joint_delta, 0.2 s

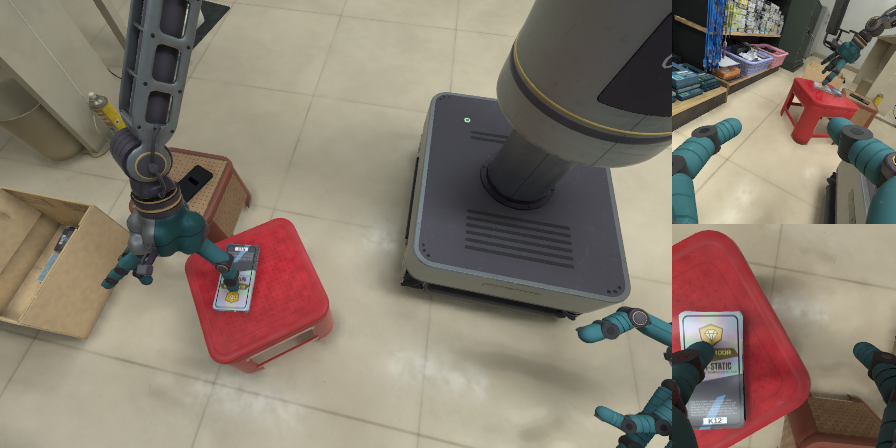R joints 86 91 45 57 111 -25 -136, 487 -790 313, 35 -1 -94, 16 -99 7, 180, tips 0 -105 232, 37 164 206, 0 103 234, -37 164 206. L joints 51 105 3 64 52 69 -66, 514 80 413, 29 -95 -11, -90 -31 31, 109, tips 0 70 232, 37 -164 207, 0 -67 235, -37 -164 207. Torso joints 14. Camera 649 -379 1091, -44 -11 -89, -21 98 -1

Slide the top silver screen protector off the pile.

R500501502497501498497501m500500500r500500500 L500500500500500500500499t500499500i500500500m500501500r500500500
